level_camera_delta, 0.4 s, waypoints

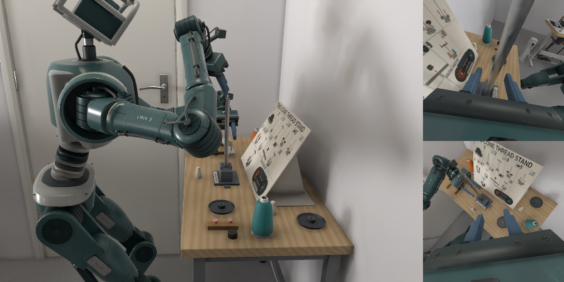R 21 198 1040, 37 79 50, 81 0 -59, 44. L 60 421 1266, 9 47 -88, -99 0 -10, 50. Base. Camera 594, 0 33 94, 100 -1 0

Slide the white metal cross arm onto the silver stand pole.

R500500500 L499494508500500500500 B500500500
